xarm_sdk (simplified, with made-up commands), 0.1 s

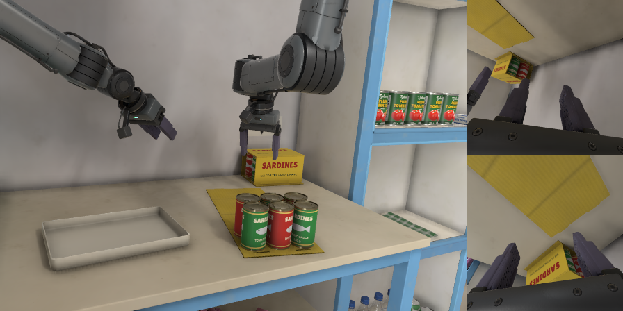R 388 -34 134, 21 1 -98, -4 100 0, 80. L 257 199 179, 74 -19 -64, 17 98 -9, 46. Base. Camera -643 -326 361, 92 33 -22, 35 -94 6
right.set_servo_cartesian([388.1, -34.1, 133.8, 179.8, 12.1, -177.8])
right.set_gripper_position(722)
left.set_servo_cartesian([256.7, 199.4, 179.4, -172.3, 49.6, 175.8])
left.set_gripper_position(418)
base.move(0.0, 0.0, 0.0)

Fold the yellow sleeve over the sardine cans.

right.set_servo_cartesian([387.6, -33.4, 133.9, 179.7, 12.1, -177.8])
left.set_servo_cartesian([256.2, 200.1, 179.3, -172.5, 49.6, 175.8])
base.move(39.1, -13.3, 4.2)
